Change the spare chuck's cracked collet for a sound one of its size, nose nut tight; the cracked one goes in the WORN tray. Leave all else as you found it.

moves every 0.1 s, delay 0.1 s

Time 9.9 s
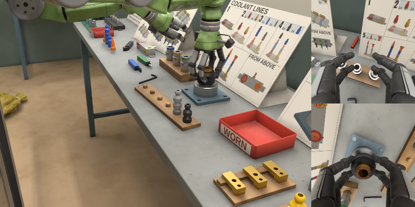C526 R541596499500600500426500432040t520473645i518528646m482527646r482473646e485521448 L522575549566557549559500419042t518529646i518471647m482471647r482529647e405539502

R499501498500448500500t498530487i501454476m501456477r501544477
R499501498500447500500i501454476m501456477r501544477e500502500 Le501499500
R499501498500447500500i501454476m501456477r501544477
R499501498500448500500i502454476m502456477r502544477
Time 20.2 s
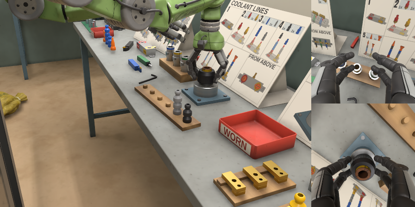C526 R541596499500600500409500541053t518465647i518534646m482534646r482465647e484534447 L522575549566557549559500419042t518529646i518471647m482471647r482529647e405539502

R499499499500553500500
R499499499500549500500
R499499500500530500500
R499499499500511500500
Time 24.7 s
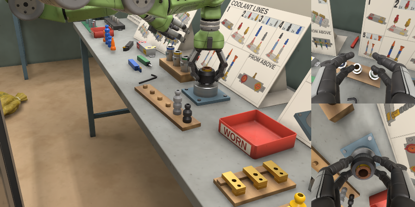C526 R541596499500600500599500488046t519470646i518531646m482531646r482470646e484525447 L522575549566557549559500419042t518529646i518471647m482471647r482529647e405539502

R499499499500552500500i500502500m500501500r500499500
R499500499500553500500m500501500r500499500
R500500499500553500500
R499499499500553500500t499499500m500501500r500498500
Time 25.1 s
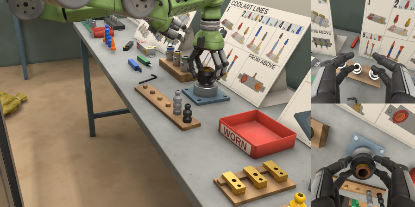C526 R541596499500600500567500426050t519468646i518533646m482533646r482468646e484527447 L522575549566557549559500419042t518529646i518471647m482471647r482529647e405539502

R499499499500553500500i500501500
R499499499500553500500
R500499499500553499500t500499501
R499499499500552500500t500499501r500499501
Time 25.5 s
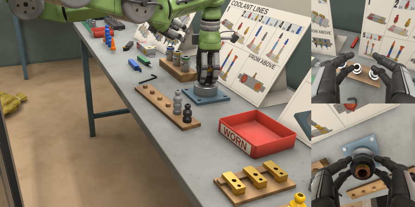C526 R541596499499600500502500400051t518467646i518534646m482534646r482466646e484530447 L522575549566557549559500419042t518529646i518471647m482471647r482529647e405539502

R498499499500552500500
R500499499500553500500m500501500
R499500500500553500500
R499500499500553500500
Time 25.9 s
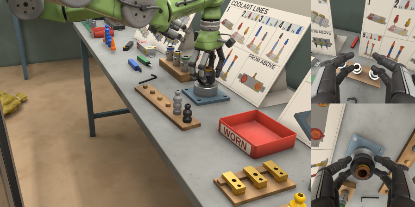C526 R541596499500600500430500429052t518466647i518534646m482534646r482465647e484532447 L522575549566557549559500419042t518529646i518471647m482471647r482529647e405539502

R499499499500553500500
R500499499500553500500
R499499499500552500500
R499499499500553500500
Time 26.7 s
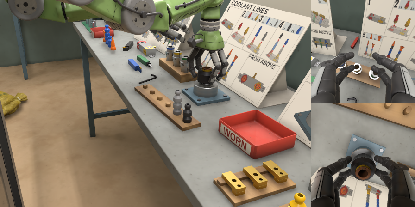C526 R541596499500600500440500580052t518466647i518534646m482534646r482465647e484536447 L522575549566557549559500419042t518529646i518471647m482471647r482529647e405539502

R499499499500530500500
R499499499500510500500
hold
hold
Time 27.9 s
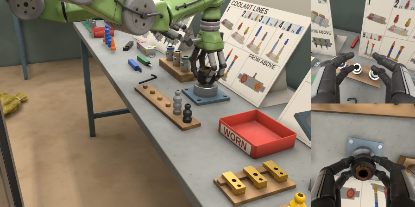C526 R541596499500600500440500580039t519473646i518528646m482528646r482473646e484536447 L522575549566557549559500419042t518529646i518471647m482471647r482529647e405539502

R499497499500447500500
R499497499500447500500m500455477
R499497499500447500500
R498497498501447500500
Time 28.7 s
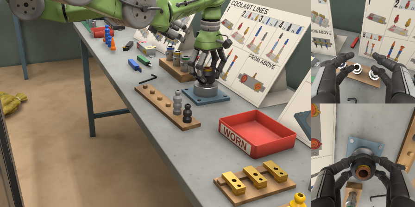C526 R541596499499600500418500443038t520474645i518527646m482528646r482473646e484533447 L522575549566557549559500420042t518529646i518471647m482471647r482529647e405539502

R499496498501447500500
R499496498501447500500
R499496498500447500500
R499496498500447500500
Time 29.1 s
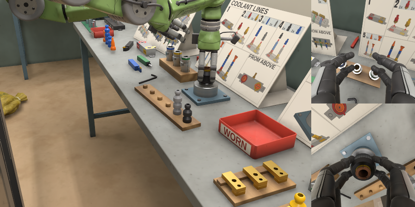C526 R541596499500600500494500400038t520474645i518527646m482527646r482473646e484530447 L522575549566557549559500419042t518529646i518471647m482471647r482529647e405539502

R499496498500447500500
R499496498500447500500
R499496498501447500500
R499495498501447500500
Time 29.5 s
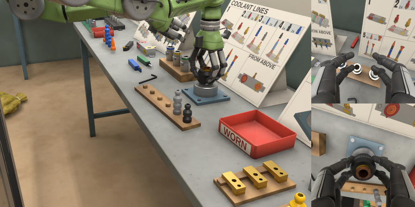C526 R541596499500600499560500420038t520474645i518528646m482528646r482473646e484528447 L522575549566557549559500419042t518529646i518471647m482471647r482529647e405539502

R499495498500447500500
R499495498500450500500
R499495498500469500500
hold
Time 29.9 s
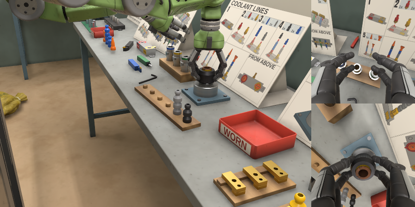C526 R541596499500600500600500492038t520474645i518528646m482528646r482473646e484526447 L522575549566557549559500419042t518529646i518471647m482471647r482529647e405539502

hold
R500499499500500500500
Ri501455477m501456477r501544477
R499497499i501455477m501456477r501544477
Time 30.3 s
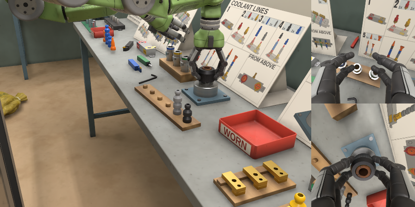C526 R541595499500600500600500496038t520474645i518528646m482528646r482473646e484525447 L522575549566557549559500419042t518529646i518471647m482471647r482529647e405539502

R499491499i501455477m501456477r501544477
R499484499500501500500i501455477m501456477r501544477
R499476498500503500500i501455477m501456477r501544477
R499470497500506500500i501455477m501456477r501544477
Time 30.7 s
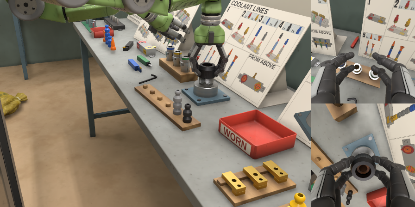C526 R541591499500600500600500495038t520474645i518528646m482528646r482473646e484524447 L522575549566557549559500419042t518529646i518471647m482471647r482529647e405539502

R499469492500512500500i502455477m502456477r502544477
R498473484500517500500i502455477m502456477r502544477
R497482474500518500500t498530487i502455477m502456477r502544477
R497490468500519501500i502455477m502456477r502544477 L500499496
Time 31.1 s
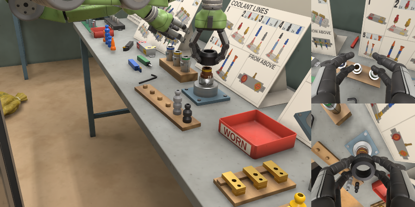C526 R541579494500600500597500476038t520474645i518528646m482528646r482473646e483521444 L522575549566557549559500419042t518529646i518471647m482471647r482529647e405539502

R497496464499519501500i502455477m502455477r502544477 L502500483500502500500
R496498464499519500500i502455477m502455477r502544477 L504502468500504500500
R496499464499519500500i502455477m502455477r502544477 L505503457500506500500
R497500464499518501500i502456477m502455477r502544477 L507503451500507500500
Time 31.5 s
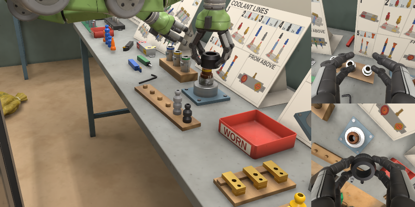C526 R540577479501600500586500450038t519474645i518528646m482528646r482473646e478524436 L524576540568557546556500417042t518529646i518471647m482471647r482529647e404539503

R497500464500518501500i502456477m502455477r502544477 L508504449500507500500
R497499464500519500500i502455477m502455477r502544477 L508504449500507500500
R497499464499519500500i502455477m502455477r502544477 L507504449499507500500
R496500464499519501500i502455477m502455477r502544477 L508504450499508500500
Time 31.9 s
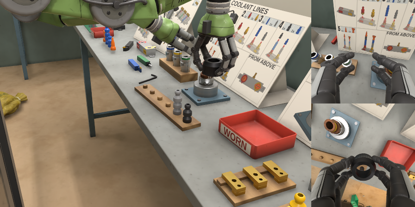C526 R540577464500600501569500428038t519474645i518528646m482528646r482473646e473527427 L528578518572557539547500412042t518529646i518471647m482471647r482529647e406540504

R496500465499518501500i502455477m502455477r502544477 L511506452500508500500
R496499465499518500500i502455477m502455477r502544477 L515509457500507500500
R497499464499519500500i502455477m502455477r502544477 L521514475500505500500
R497499465500518500500i502455477m502455477r502544477 L524517494499504500500
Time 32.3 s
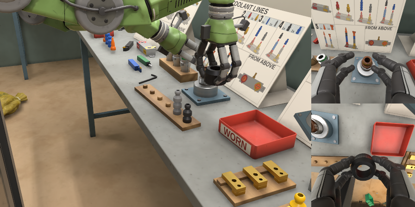C526 R539577448500600500546500411038t519474645i518527646m482528646r482473646e469529421 L535581498576557532538501408042t518529646i518471647m482471647r482529647e413542503

R497499466500518500500i502455477m502455477r502544477 L520514503
R496500465499519501500i502455477m502455477r502544477 L512510505
R496499465499519501500i502456477m502455477r502544477 L505505505
R496498466499518500500i502455477m502455477r502544477
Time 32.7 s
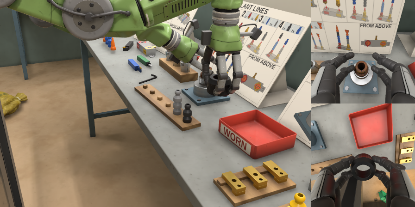C526 R538578432499600501519501402038t519474645i518528646m482528646r482473646e465530416 L543587499577557530536500407042t518529646i518471647m482471647r482529647e420543501

R496498466499518500500i502455477m502455477r502544477
R496499465499518500500i502455477m502455477r502544477
R496499465500518500500i502455476m502455476r502544477
R497499466500518500500i502455476m502455476r502544477
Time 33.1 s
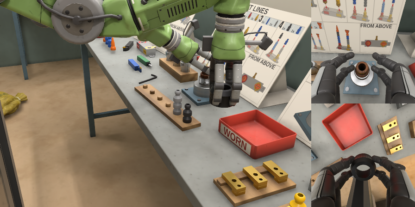C526 R537577417500600501491501400038t519474645i518527646m482528646r482473646e462531412 L543587499577557530536500407042t518529646i518471647m482471647r482529647e421543501

R497499466499518500500i502456477m502455477r502544477
R496498466499518500500i502456477m502455477r502544477
R496498466499518500500i502455477m502455477r502544477
R496499466499518500500i502455476m502455476r502544477
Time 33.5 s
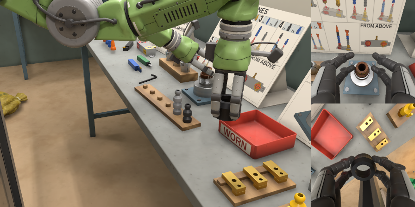C526 R537577401500600501464501407038t519474645i518528646m482528646r482473646e462532409 L543587499577557529536500407042t518529646i518471647m482471647r482529647e421543501

R496499465499518500500i502455476m502455476r502544477
R497498466499518500500i502456476m502455476r502544477
R497498468499518500500i502456476m502455476r502544477
R497498471500516500500i502456476m502455476r502544477
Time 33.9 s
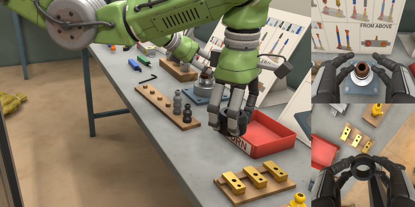C526 R536578386500600501440500420038t519474645i518527646m482528646r482473646e463532406 L543587499577557529536500407042t518529646i518471647m482471647r482529647e421543501

R497498482500509500500i502456477m502455477r502544477
Ri502456477m502455477r502544477
Ri502456477m502455477r502544477
Ri502456477m502455477r502544477
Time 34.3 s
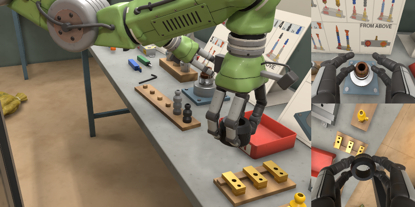C526 R536578379500600501431500428038t519474645i518527646m482528646r482473646e465532404 L543587499577557530536500407042t518529646i518471647m482471647r482529647e421543501

R499498501499500500500i502456476m503455476r503544477
Ri503456476m503455476r503544477
Ri503456477m503455477r503544477
Ri503456477m503455477r503544477 L499499501
Ri503456477m503455477r503544477
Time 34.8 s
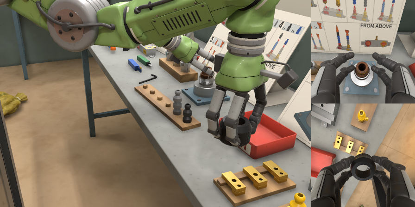C526 R536577380499600500431500428038t519474645i518527646m482528646r482473646e465532404 L543587499577557530536500407042t518529646i518471647m482471647r482529647e421543501

Ri503456476m503455476r503544477 L498499501
Ri503456476m503455476r503544477
Ri503456476m503455476r503544477
Ri503456477m503455477r503544477 Lm500509502r500491502
Ri503456477m503455477r503544477 Lm500515498r500485498
Ri503456476m503455476r503544477 Lm500516497r500484497
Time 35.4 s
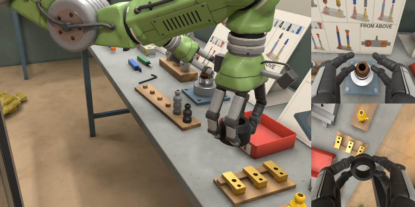C526 R536577380499600500431500428038t519474645i518527646m482528646r482473646e465532404 L543587499577557530536500407042t518529646i518471647m482472647r482528647e421543501

Ri503456476m503455476r503544477 Lm500518494r500483495
Ri503456476m503455476r503544477 Lm500518493r500482493
Ri503456476m503455476r503544477
Ri503456476m503455476r503544477
Ri503456476m503455476r503544477
Ri503456476m503455476r503544477
Ri503456476m503455476r503544477
Ri503456476m503455476r503544477
Ri503456476m503455476r503544477
Ri503456476m503455476r503544477
Ri503456476m503455476r503544477 L498495500
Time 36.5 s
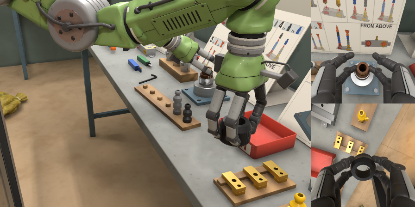C526 R536577380499600500431500428038t519474645i518527646m482528646r482473646e465532404 L543587499577557530536500407042t518529646i518471647m482479647r482520646e421543501

Ri503456476m503455476r503544477 L498487500
Ri503456476m503455476r503544477 L499476501
Ri503456476m503455476r503544477 L499468501
Ri503456476m503455476r503544477 L500462497500502500500
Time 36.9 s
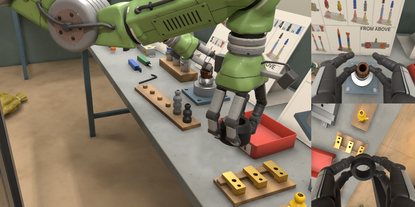C526 R536578380499600500431500428038t519474645i518527646m482528646r482473646e465532404 L543584499577557529536500407042t518529646i518471647m482479647r482520646e420542501

Ri503456476m503455476r503544477 L502459489500505500500
Ri503456476m503455476r503544477 L505466477500506501500
Ri503456476m503455476r503544477 L509481463500506501500
Ri503456476m503455476r503544477 L513492454500506500500
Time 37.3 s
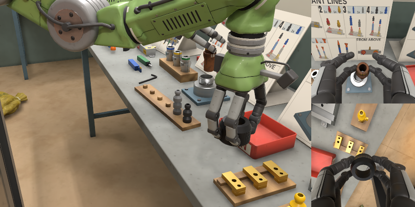C526 R536577380499600500431500428038t519474645i518527646m482528646r482473646e465532404 L544568496578557526531500405042t518529646i518471647m482479647r482520646e422538500

Ri503456476m503455476r503544477 L513497451499506500500
Ri503456476m503455476r503544477 L513498451499506500500
Ri503456476m503455476r503544477 L512498452500507500500
Ri503456476m503455476r503544477 L512498452500507500500
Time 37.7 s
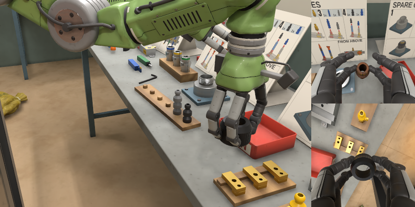C526 R536578380499600500431500428038t519474645i518527646m482528646r482473646e465532404 L551565472580558518522500402042t518529646i518471647m482479647r482520646e431536494

Ri503456476m503455476r503544477 L512499452499507500500
Ri503456476m503455476r503544477 L512499452499507500500
Ri503456476m503455476r503544477 L512498452499507500500
Ri503456476m503455476r503544477 L512503453499507500500
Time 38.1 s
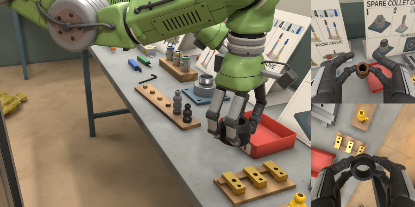C526 R536577380500600500431500428038t519474645i518527646m482528646r482473646e464532404 L558565451581558510512501401042t518529646i518471647m482479647r482520646e441533485

Ri503456476m503455476r503544477 L511513456499507499500
Ri503456476m503455476r503544477 L507526467499507499500
Ri503456476m503455476r503544477 L503538483499507499500
Ri503456476m503455476r504544477 L500542494499506499500
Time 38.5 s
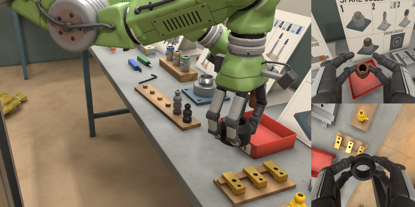C526 R536578379499600500431500428038t519474645i518527646m482528646r482473646e464532404 L564572432582557503503501400042t518529646i518471647m482479647r482520646e449531476

Ri503456476m503455476r504544477 L498538500499504499500
Ri504456476m504455476r504544477 L498529502
Ri504456476m504455476r504544477 L498519502
Ri504456476m504455476r504544477 L498511501500501500500
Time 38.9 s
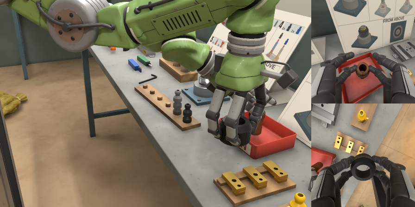C526 R536577380499600500431500428038t519474645i518527646m482528646r482473646e464532404 L564588430582557498497500400042t518529646i518471647m482479647r482520646e451535475

Ri504456476m504455476r504544477
Ri504456476m504455476r504544477
Ri504456476m504455476r504544477
Ri504456476m504455476r504544477
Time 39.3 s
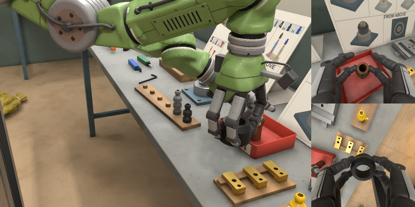C526 R536578379499600500431500428038t519474645i518527646m482528646r482473646e464532404 L564591430582557497496500400042t518529646i518471647m482479647r482520646e451535475

Ri504456476m504455476r504544477
Ri504456476m504455476r504544477 L498498501m500494500r500506500
Ri504456476m504455476r504544477 Lm500488500r500512500
Ri504456476m504455476r504544477 Lm500489499
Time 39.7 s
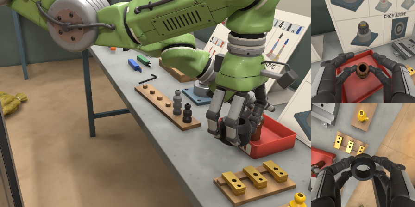C526 R536577380499600500431500428038t519474645i518527646m482528646r482473646e464532404 L564591430582557497496500400042t518529646i518471647m482479647r482520646e451535475

Ri504456476m504455476r504544477 L498501501m500488499r500513499
Ri504456476m504455476r504544477 Lm500496500r500504500
Ri504456476m504455476r504544477 Lm500500501r500501500
Ri504456476m504455476r504544477 Lm500503501r500498501
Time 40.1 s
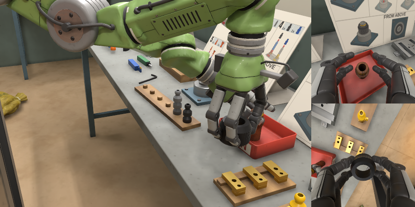C526 R536577380499600500431500428038t519474645i518527646m482528646r482473646e464532404 L564591430582557497496500400042t518529646i518471647m482466646r482534646e451535475

Ri504456476m504455476r504544477
Ri504456476m504455476r504544477
Ri504456476m504455476r504544477 Lr500499500
Ri504456476m504455476r504544477
Ri504456476m504455476r504544477
Ri504456476m504455476r504544477
Ri504456476m504455476r504544477 L497496501t500498500i500502500m500503500r500497500
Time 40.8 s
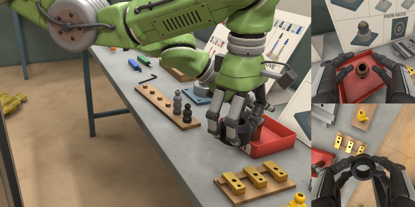C526 R536577380499600500431500428038t519474645i518527646m482528646r482473646e464532404 L564591430582557497496500400042t518529646i518471647m482469647r482532647e451535475

Ri504456476m504455476r504544477 L492484502500498501500i500504499m500505499r500496499
Ri504456476m504455476r504544477 L486472505499496502500t500491498i500514497m500515497r500485497
Ri504456476m504455476r504544477 L481470518498493503500t500499500i500501500m500501500r500499500
Ri504456476m504455476r504544477 L478477533498489505500m500499501r500500501
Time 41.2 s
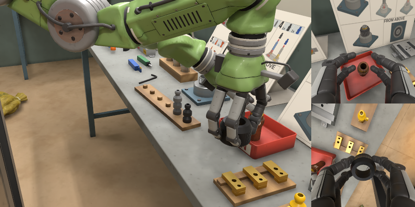C526 R536578380499600500431500428038t519474645i518527646m482528646r482473646e464532404 L560584432581558499500499400030t518524646i518478645m482477645r482524645e448535476

Ri504456476m504455476r504544477 L480486543499487506500t500504501
Ri504456476m504455476r504544477 L482494547499486506500
Ri504456476m504455476r504544477 L483498549499485506500
Ri504456476m504455476r504544477 L483499549499485505500
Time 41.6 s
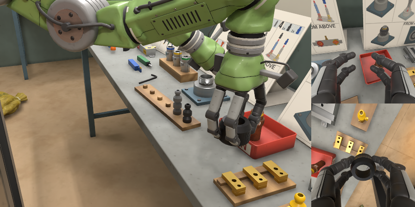C526 R535577380499600500431500428038t519474645i518527646m482528646r482473646e464532404 L551579450575565512519497402037t518527646i518474646m482473647r482527647e440536484

Ri504456476m504455476r504544477 L483499548500485504500
Ri504456476m504455476r504544477 L482499549500485504500
Ri504456476m504455476r504544477 L482499549500485503500
Ri504456476m504455476r504544477 L482499550501485502500
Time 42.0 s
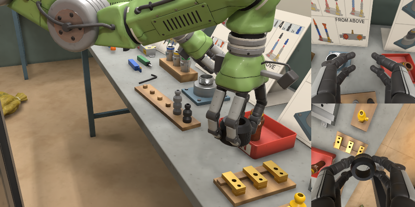C526 R536578380499600500431500428038t519474645i518527646m482528646r482473646e465532404 L545579469567570525537497407037t518527646i518474646m482473647r482527647e434537491

Ri504456476m504455476r504544477 L482499550501485502500
Ri504456476m504455476r504544477 L482500549501485502500
Ri504456476m504455476r504544477 L483500549502484501500
Ri504456476m504455476r504544477 L483500549503484501500
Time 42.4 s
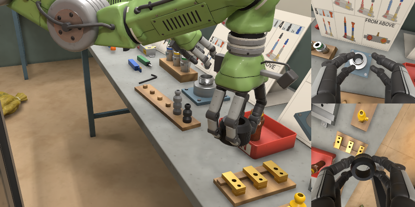C526 R536577380499600500431500428038t519474645i518527646m482528646r482473646e465532404 L536579493557571540558499419037t518527646i518474646m482473647r482527647e429538496

Ri504456476m504455476r504544477 L482499549503485500500
Ri504456476m504455476r504544477 L482499549503485499500
Ri504456476m504455476r505544477 L482500549503485498500
Ri504456476m504455476r505544477 L482500549504485498500
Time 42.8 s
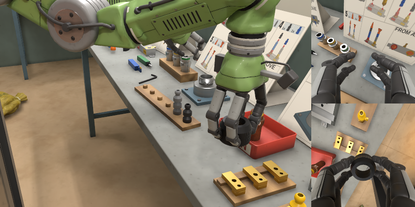C526 R536577380499600500431500428038t519474645i518527646m482528646r482473646e465532404 L528579514547569554575501433037t518527646i518474646m482473647r482527647e424538500

Rt498530487i504456476m504455476r505544477 L482500550504485498500
Ri505456476m505455476r505544477 L483501550504485497500
Ri505456476m505455476r505544477 L487505548505486497500
Ri505456476m505455476r505544477 L492508544505488497500
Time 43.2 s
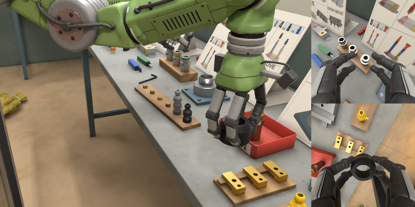C526 R536577380499600500431500428038t518473645i518527645m482528646r482473646e465532404 L520580535537565567587501451037t518527646i518474646m482473647r482527647e421539502

Ri505456477m505455476r505544477 L497510535504490497500
Ri505456477m505455476r505544477 L501511524504493497500
Ri505456476m505455476r505544477 L501507513503496498500
Ri505456476m505455476r505544477 L500502505
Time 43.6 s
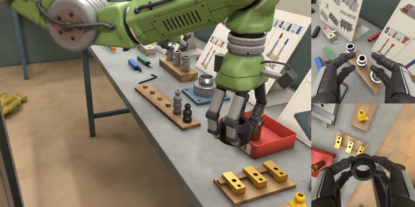C526 R536577380499600500431500428038t518473645i518527646m482528646r482473646e465532404 L520584549530559575593500462037t518527646i518474646m482473647r482527647e423541503

Ri505456476m505455476r505544477
Ri505456477m505455476r505544478
Ri505456477m505455476r505544478 L498500500
Ri505456476m504455476r505544477
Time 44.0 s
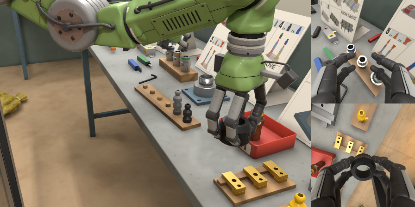C526 R535577380499600500431500428038t518473645i518527646m482528646r482473646e464532404 L520584549530559575593500463037t518527646i518474646m482473647r482527647e424542503

Ri505456476m504455476r505544477
Ri505456476m504455476r505544477
Ri505456477m504455476r505544478 L500502504
Ri505456477m504455476r505544478 L501507511
Ri505456477m504455476r505544478 L503511515
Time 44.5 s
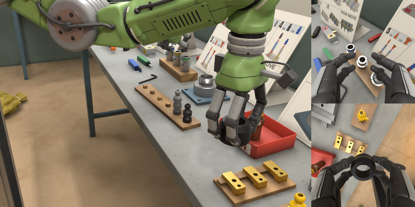C526 R536577380499600500431500428038t518473645i518527646m482528646r482473646e465532404 L520585550530559575593500463037t518527646i518474646m482473647r482527647e424542503

Ri505456476m504455476r505544477 L504512516
Ri505456476m504455476r505544477 L504510514
Ri504456476m504455476r505544477 L502508510
Ri504456477m504455476r505544478 L501504506
